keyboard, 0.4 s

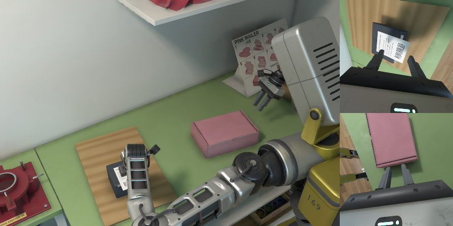R 364 915 1180, -47 87 -15, -34 -2 94, 28. L -151 928 807, -18 91 39, 39 42 -82, 66. Base. Camera 1060, -1 63 78, 100 2 0

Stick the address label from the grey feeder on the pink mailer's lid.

L> a5 f43 w16 i1 e1
